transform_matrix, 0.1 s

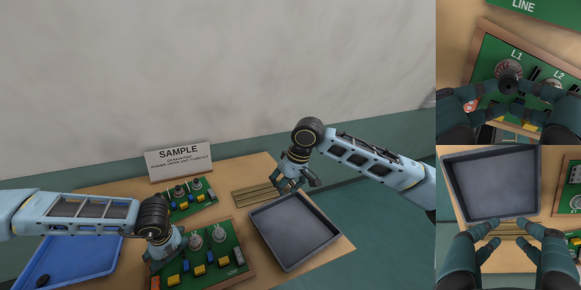R 414 -305 176, 0 0 -100, -10 100 0, 24, tips 19 -20 131, 19 20 131, -19 20 131, -19 -21 131. L 338 97 41, 0 0 -100, 51 -86 0, 19, tips 19 18 109, 19 -18 109, -19 -8 104, -19 8 104. Base. Camera 138 -18 590, 80 -15 -58, -19 -98 0
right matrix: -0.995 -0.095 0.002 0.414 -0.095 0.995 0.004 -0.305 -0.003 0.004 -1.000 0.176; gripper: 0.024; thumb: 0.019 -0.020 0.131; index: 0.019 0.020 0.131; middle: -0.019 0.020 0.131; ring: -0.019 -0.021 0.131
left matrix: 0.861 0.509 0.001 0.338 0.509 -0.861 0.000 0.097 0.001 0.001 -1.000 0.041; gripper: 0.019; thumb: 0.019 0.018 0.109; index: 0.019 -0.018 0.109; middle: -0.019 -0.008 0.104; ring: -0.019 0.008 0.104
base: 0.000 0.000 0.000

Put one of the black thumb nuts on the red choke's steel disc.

right matrix: -0.995 -0.095 0.001 0.415 -0.095 0.995 0.004 -0.305 -0.001 0.003 -1.000 0.176; index: 0.019 0.021 0.131
left matrix: 0.996 -0.094 0.000 0.336 -0.094 -0.996 0.000 0.108 0.000 0.000 -1.000 0.039; gripper: 0.005; thumb: 0.019 0.012 0.106; index: 0.019 -0.009 0.103; ring: -0.019 0.008 0.105
